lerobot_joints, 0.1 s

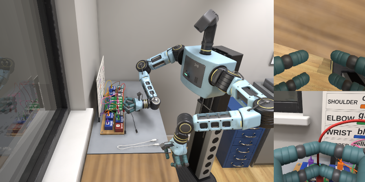R joints 62 28 -112 105 -32 -101 -157, 530 -114 159, 98 -20 0, -20 -98 3, 0, tips 19 -4 109, 19 6 109, -19 6 108, -19 -6 108. L joints 108 81 -123 112 -97 69 -58, 435 380 135, 12 0 -99, 0 -100 0, 27, tips 19 22 109, 19 -21 109, -19 -22 109, -19 21 109. Torso joints 740. Base. Camera 839 910 854, -33 -81 -48, -93 35 4
{"right_j1.pos": 61.9, "right_j2.pos": 28.2, "right_j3.pos": -112.0, "right_j4.pos": 105.3, "right_j5.pos": -31.6, "right_j6.pos": -100.5, "right_j7.pos": -157.4, "right_grip.pos": 0, "right_thumb_x.pos": 18.6, "right_thumb_y.pos": -4.3, "right_thumb_z.pos": 108.7, "right_index_x.pos": 18.6, "right_index_y.pos": 6.2, "right_index_z.pos": 108.7, "right_middle_x.pos": -18.6, "right_middle_y.pos": 5.6, "right_middle_z.pos": 107.9, "right_ring_x.pos": -18.6, "right_ring_y.pos": -5.8, "right_ring_z.pos": 107.8, "left_j1.pos": 108.2, "left_j2.pos": 81.0, "left_j3.pos": -122.8, "left_j4.pos": 111.8, "left_j5.pos": -96.9, "left_j6.pos": 69.2, "left_j7.pos": -58.2, "left_grip.pos": 24, "left_thumb_x.pos": 18.5, "left_thumb_y.pos": 21.6, "left_thumb_z.pos": 109.4, "left_index_x.pos": 18.6, "left_index_y.pos": -21.4, "left_index_z.pos": 109.2, "left_middle_x.pos": -18.6, "left_middle_y.pos": -21.6, "left_middle_z.pos": 108.8, "left_ring_x.pos": -18.6, "left_ring_y.pos": 20.9, "left_ring_z.pos": 109.0, "t1.pos": 740.0, "forward.pos": 0.0, "left.pos": 0.0, "turn_left.pos": 0.0}

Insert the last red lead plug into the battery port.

{"right_j1.pos": 57.4, "right_j2.pos": 13.6, "right_j3.pos": -109.3, "right_j4.pos": 83.2, "right_j5.pos": -32.7, "right_j6.pos": -100.7, "right_j7.pos": -153.3, "right_grip.pos": 0, "right_thumb_x.pos": 18.6, "right_thumb_y.pos": 7.6, "right_thumb_z.pos": 98.1, "right_index_x.pos": 18.6, "right_index_y.pos": -12.3, "right_index_z.pos": 91.2, "right_middle_x.pos": -18.6, "right_middle_y.pos": -10.3, "right_middle_z.pos": 92.3, "right_ring_x.pos": -18.6, "right_ring_y.pos": 10.2, "right_ring_z.pos": 92.2, "left_j1.pos": 108.2, "left_j2.pos": 81.0, "left_j3.pos": -122.8, "left_j4.pos": 111.8, "left_j5.pos": -96.8, "left_j6.pos": 69.2, "left_j7.pos": -58.2, "left_grip.pos": 24, "left_thumb_x.pos": 18.5, "left_thumb_y.pos": 22.3, "left_thumb_z.pos": 109.1, "left_index_x.pos": 18.6, "left_index_y.pos": -21.4, "left_index_z.pos": 109.3, "left_middle_x.pos": -18.6, "left_middle_y.pos": -22.1, "left_middle_z.pos": 108.9, "left_ring_x.pos": -18.6, "left_ring_y.pos": 20.9, "left_ring_z.pos": 109.0, "t1.pos": 740.0, "forward.pos": 0.0, "left.pos": 0.0, "turn_left.pos": 0.0}
